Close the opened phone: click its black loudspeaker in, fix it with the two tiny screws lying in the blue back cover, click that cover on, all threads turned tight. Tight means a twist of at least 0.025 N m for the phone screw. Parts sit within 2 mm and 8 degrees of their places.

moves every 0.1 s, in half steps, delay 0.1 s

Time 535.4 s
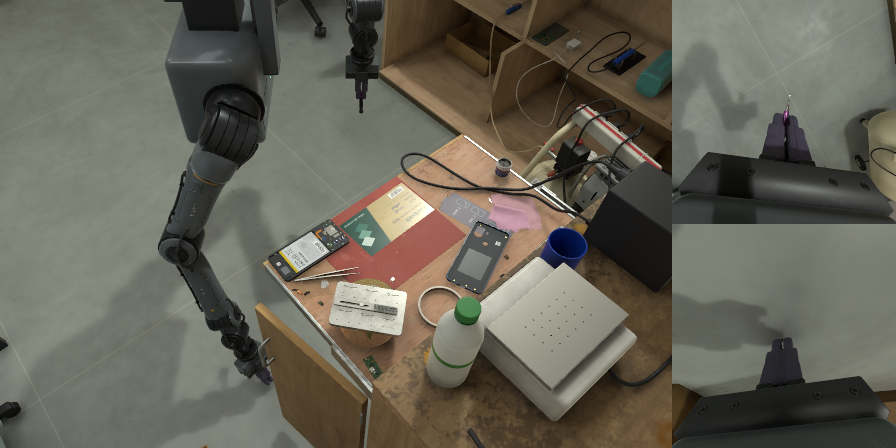C554 R443920410535590473562500579003e402785446 L515793586500600500600500498008e494706652

R500482500e502482499 L500482500e500482500
R500476500e503476500 L500476500e500476500
R501472502e503470500 L500472500e500470500
R503464500e502464499 L500464500e500464500
R500458500e497458500 L500456500e500458500
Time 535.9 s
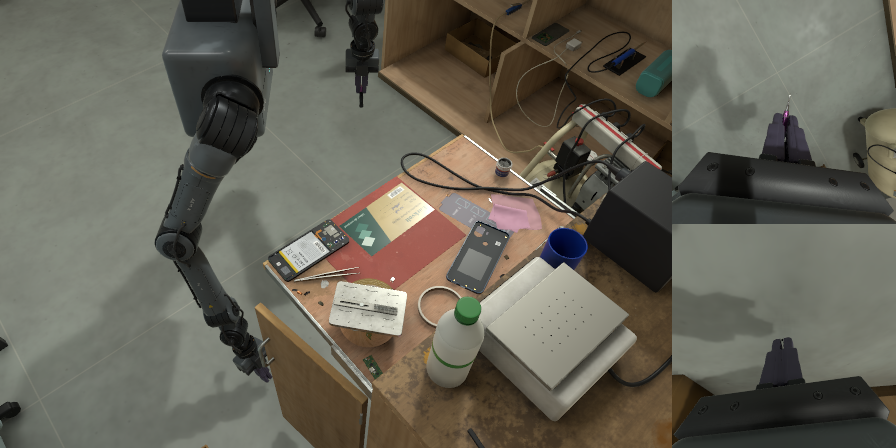C554 R443913410535590473562500579003e402779446 L515787586500600500600500498008e494700652

R499452498e490454501 L500452500e498456501
R500452500e490454501 L500452500e498458501
R498456501e494456500 L500456500e498458501
R500460500e500460500 L500460500e500460500
R502462499e503462500 L500462500e500462500
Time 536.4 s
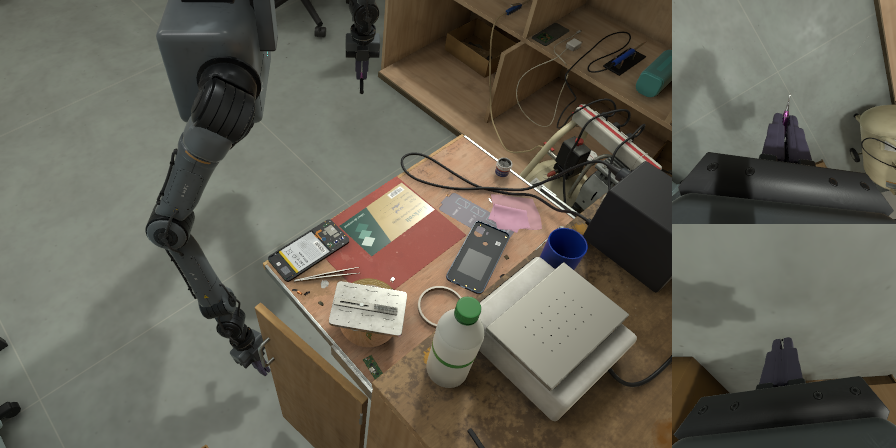C554 R443900410535590473562500579003e400767446 L515774586500600500600500498008e494688653

R503460500e500460500 L500462500e500460500
R500460500e497460500 L500460500e500460500
R497462500e500462500 L500462500e500462500
R498460501e500460500 L500460500e500462500
R501460502e503460500 L500460500e500460500
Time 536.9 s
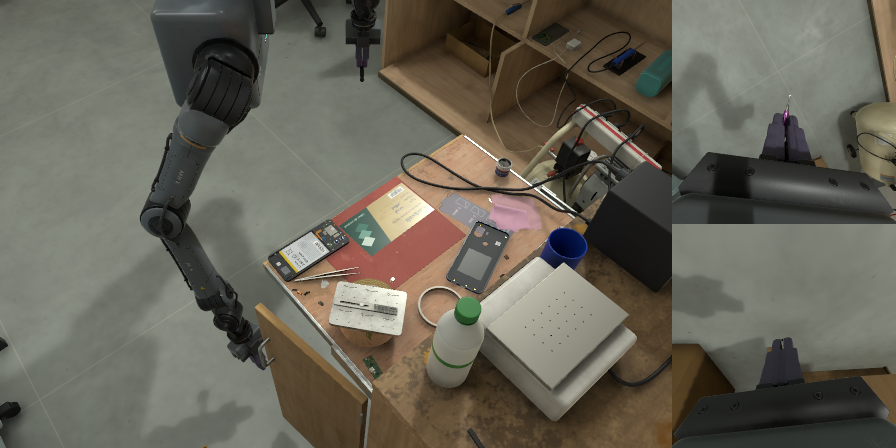C554 R443889410535590473562500579003e400756446 L515763586500600500600500498008e494677653

R502460499e503460500 L500458500e500458500
R502460499e503460500 L500460500e500460500
R500458500e500458500 L500458500e500458500
R498460501e500460500 L500460500e500458500
R500458500e497458500 L500458500e500458500
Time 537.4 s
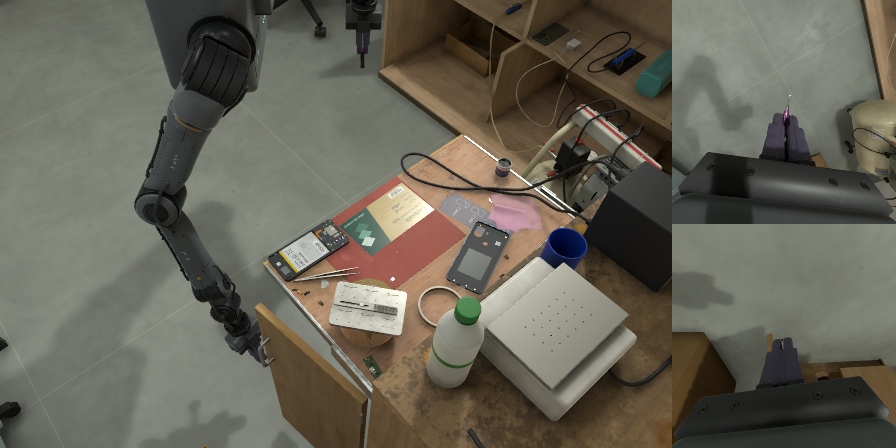C554 R443878410535590473562500579003e400745446 L515751586500600500600500498008e493666653

R500458500e499460498 L500458500e500460500
R500462500e503460500 L500462500e500460500
R500460500e500460500 L500460500e500460500
R500460500e498460501 L500458500e500460500
R500462500e500462500 L500462500e500462500
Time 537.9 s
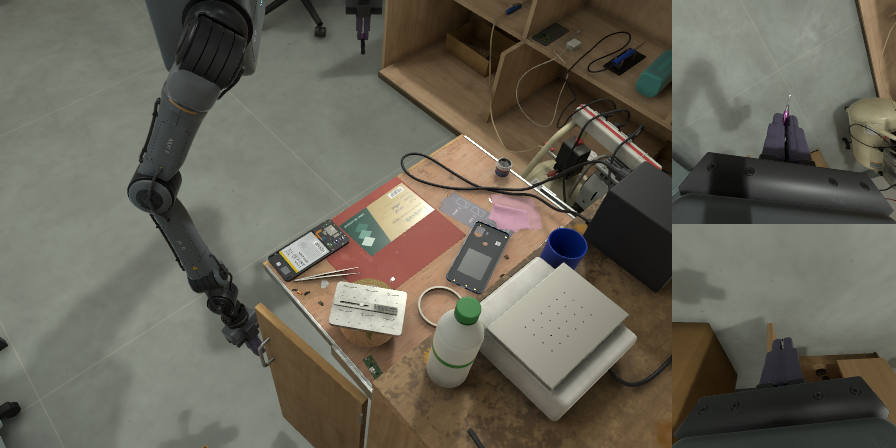C554 R443866410535590473562500579003e400733446 L515740586500600500600500498008e493654653

R500464500e503462500 L500464500e500462500
R502460499e500460500 L500460500e500460500
R500460500e500460500 L500462500e500460500
R500462500e500460500 L500462500e500462500
R500462500e500462500 L500460500e500462500
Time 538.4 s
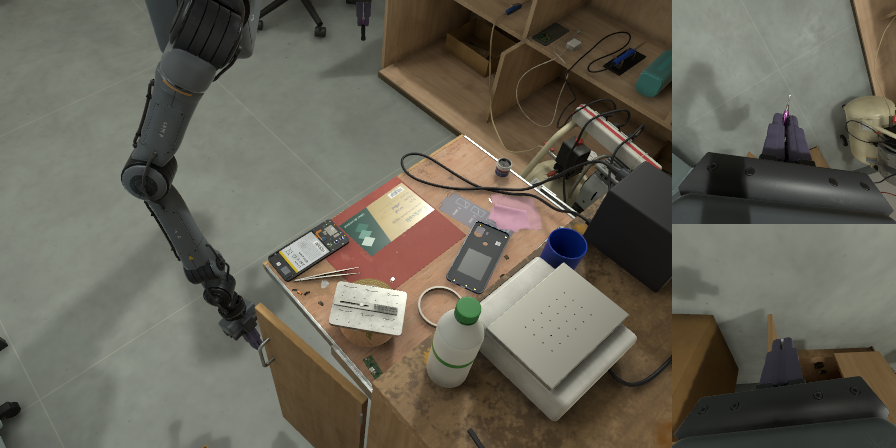C554 R443855410535590473562500579003e400722446 L515729586500600500600500498008e493643653

R500460500e500460500 L500460500e500462500
R500460500e503460500 L500462500e500460500
R500458500e500458500 L500458500e500458500
R501458502e500460500 L500458500e500458500
R500460500e500460500 L500458500e500458500
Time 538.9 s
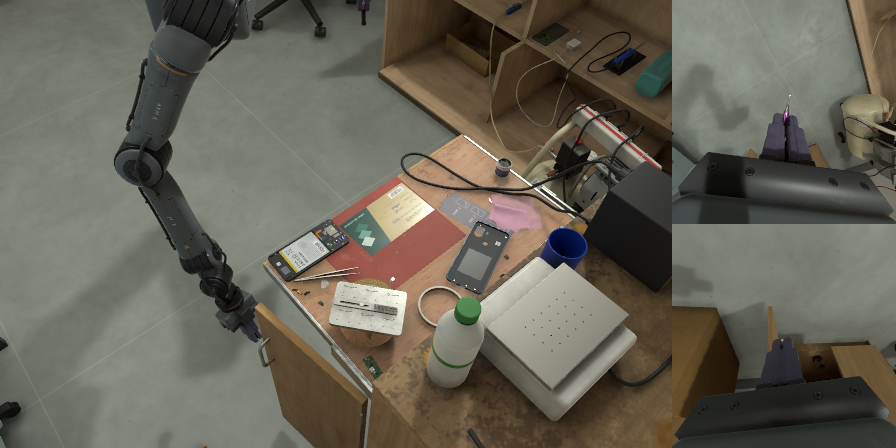C554 R443844410535590473562500579003e400711446 L515718586500600500600500498008e493632653

R500462500e502462499 L500460500e500460500
R500462500e502462499 L500462500e500462500
R500462500e503462500 L500464500e500462500
R500466500e508464501 L500466500e502462499
R500474500e514470501 L500472500e502466499
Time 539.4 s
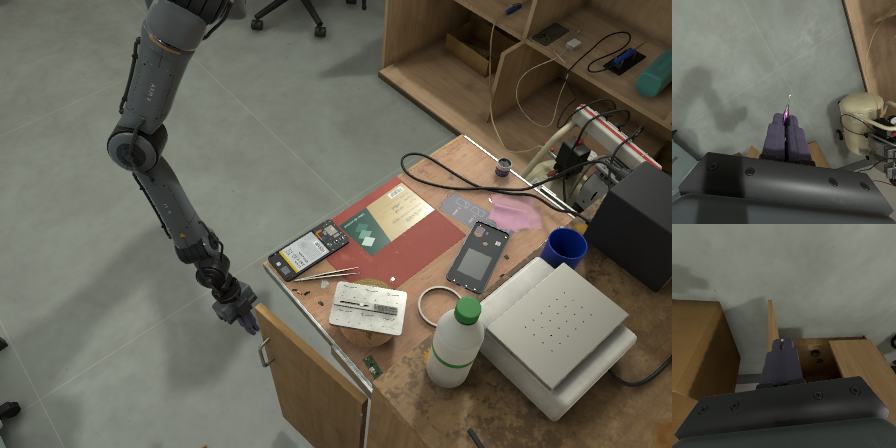C554 R443833410535590473562500579003e400700445 L515707586500600500600500498008e493621653

R500480500e508478501 L500480500e502476499
R500486500e500486500 L500488500e500488500
L500494500
hold
hold
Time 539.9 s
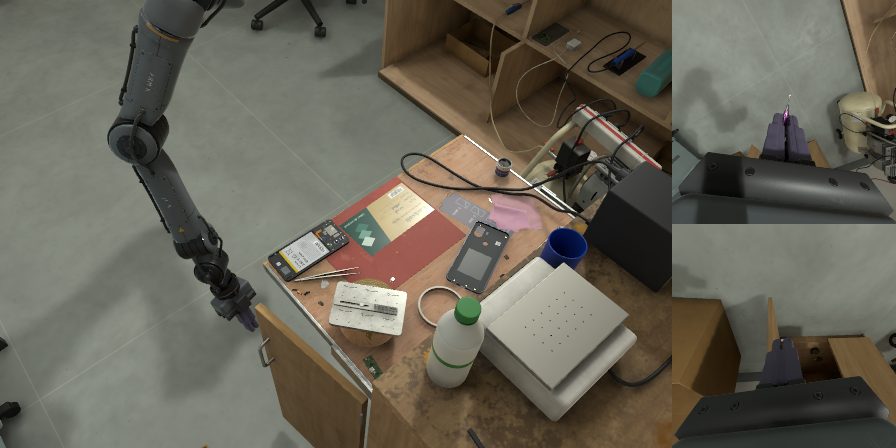C554 R443830410535590473562500579003e402695446 L515703586499600500600501498008e494616652

hold
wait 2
B500500495
B500500486
B500500478
B500500470
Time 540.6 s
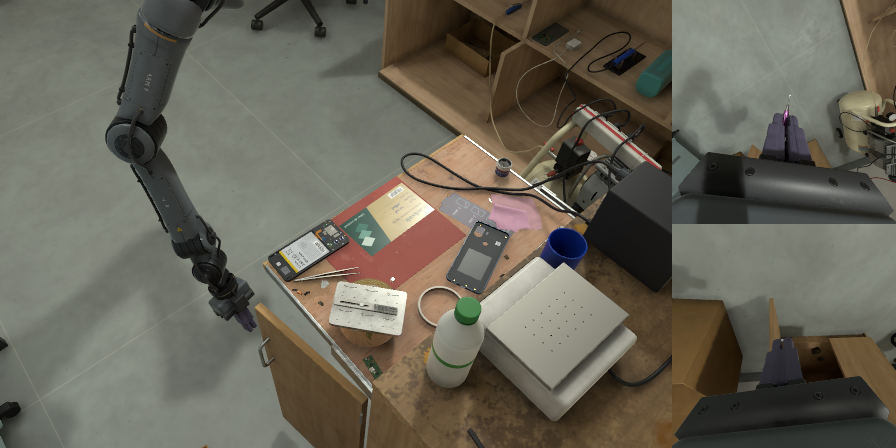C554 R441830410534590472563500577003e401695446 L516703584500600500600500496008e496616651

B500500463
B500500456
B500500449
B500500443
B500500438
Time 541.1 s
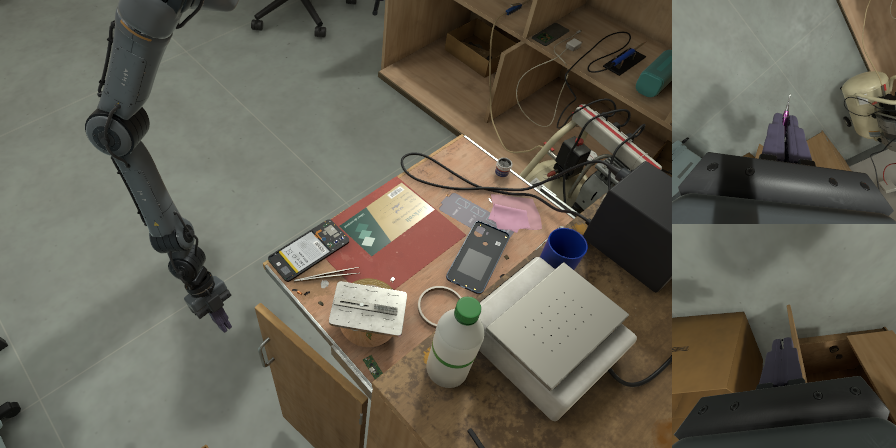C554 R424830410529590467574500567003e389695452 L525703571499600500598501481008e515616640

B500500433
B500500429
B500500425
B500500422
B500500421
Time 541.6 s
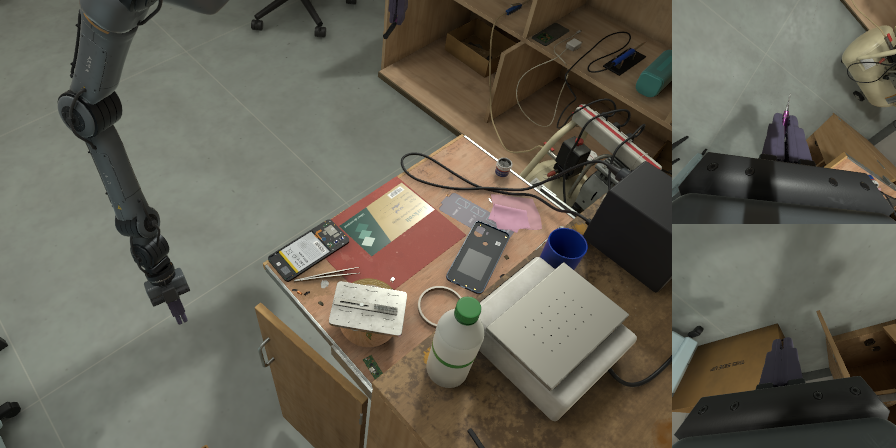C554 R394830416520590461589500545003e372695466 L534703545499600500590501456008e543616614

B500500420
B500500420
B500500420
B500500421
B500500424
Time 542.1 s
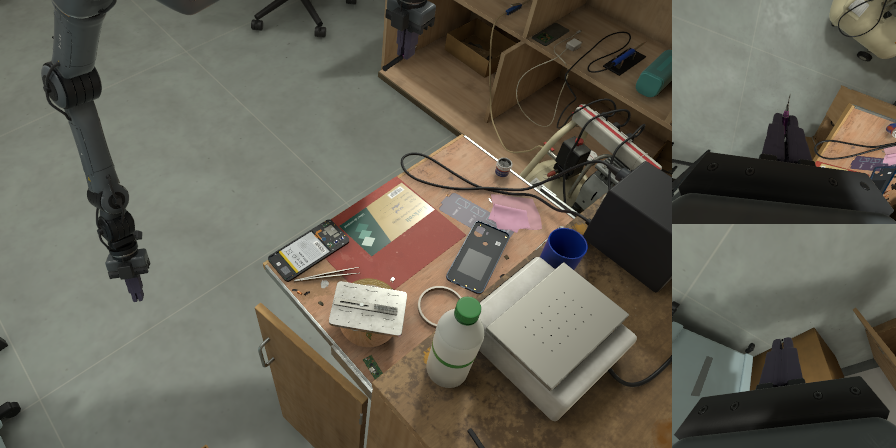C554 R364830433507590457599500515003e358695487 L536703512499600500572501430008e566616575

B500500427
B500500430
B500500434
B500500440
B500500446
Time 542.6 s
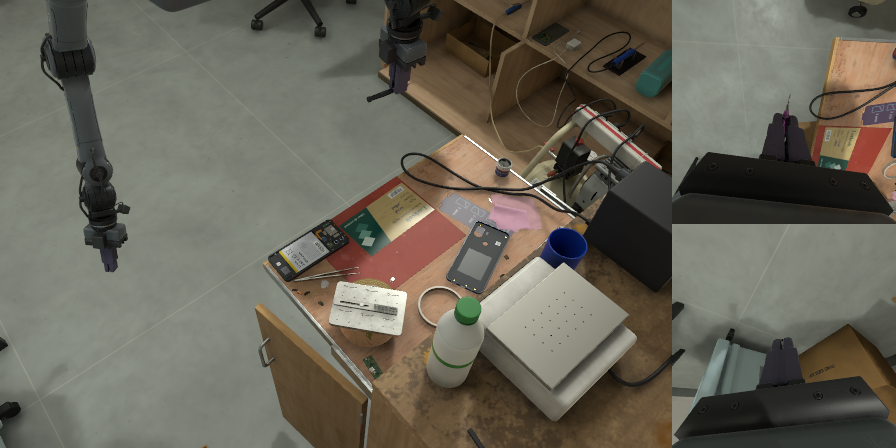C554 R342830456494590456599500487003e351695509 L529703484499600500550501413008e576616536

B500500452
B500500458
B500500466
B500500473
B500500481
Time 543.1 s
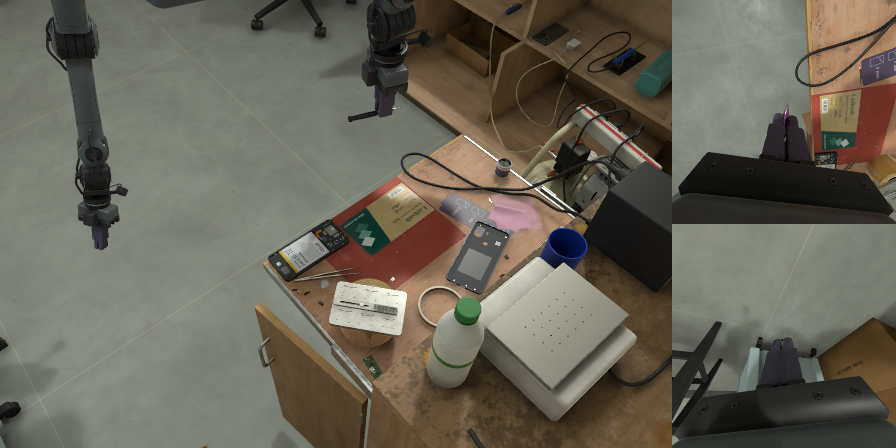C554 R331830473487590458595500470003e350695524 L521703468499600500533501406008e576616511

B500500489
hold
hold
hold
R502500496500496500500
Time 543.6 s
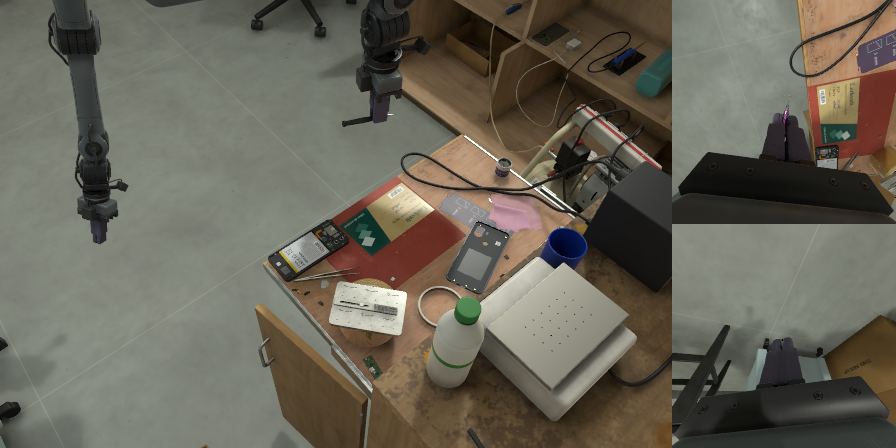C554 R329830477485590459594500466003e350695527 L519703464499600500530500405008e575616505

R507500486504486499500
R515498471509472498500
R526496457512454498500
R535492452517434499500
R540490461524416501500
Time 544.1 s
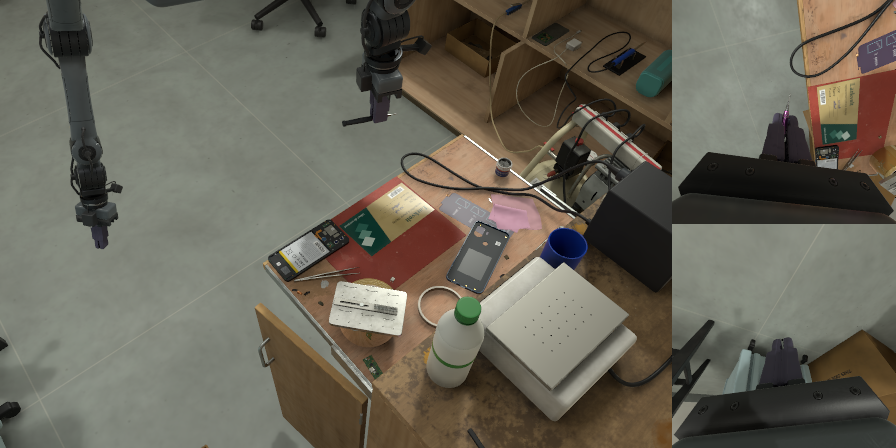C554 R333829471495592461599500487003e345694524 L519703464499600500530500405008e575616505

R540486476526400506500e437484441
R536482499526388512500e442480441
R522482523524384516500e445476447
R501480538520394520500e452474459
R487480543514412520500e460472474
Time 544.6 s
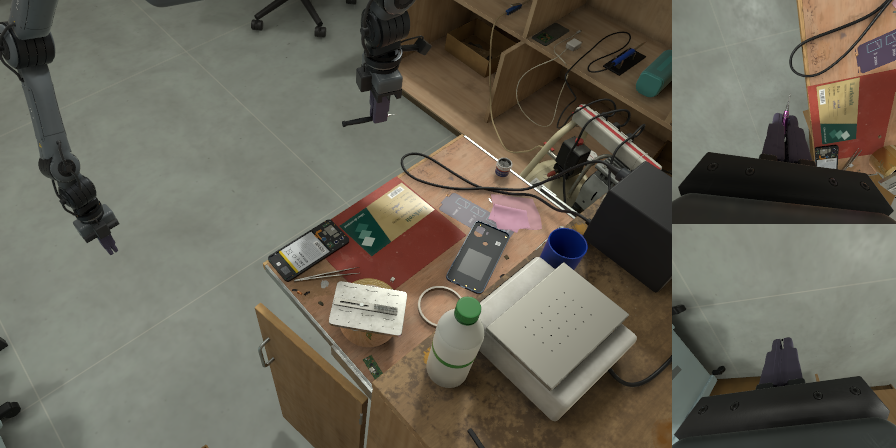C554 R342825467511599489567501575003e328689509 L519703464499600500530500405008e575616505

R483482538509434513500
R486488527505458509500
R493494514501478504500
R498498504
R501500502500500500500
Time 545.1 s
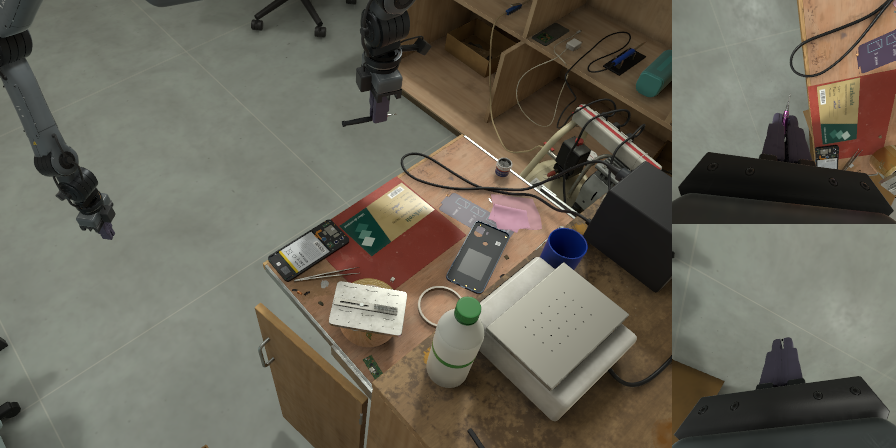C554 R339821476501600500517500599003e320683505 L519703464499600500530500405008e575616505

hold
hold
R500500497
R505500493
R512498487500498500500
R523498478498494501500
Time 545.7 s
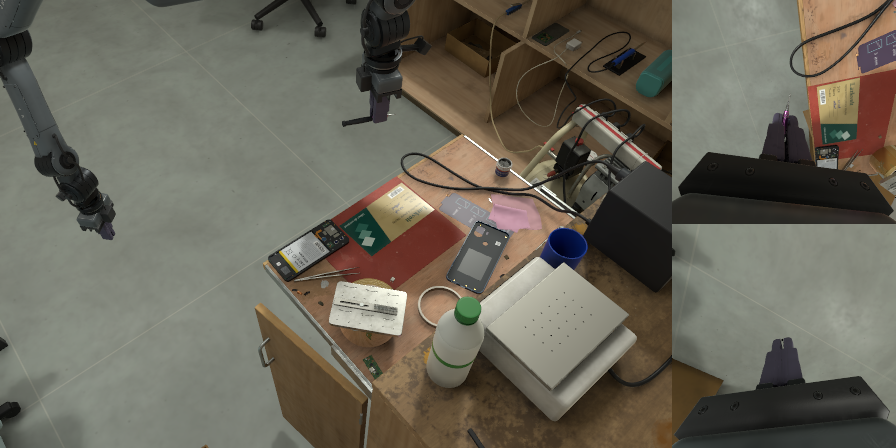C554 R340821475501600500516500599003e320683505 L519703464499600500530500405008e575616505

R532496467496492501500
R542494457496490501500e506508476
R551492449497486500500e508510467
R560486438496484501500e510512463
R567482433494480502500e512512461
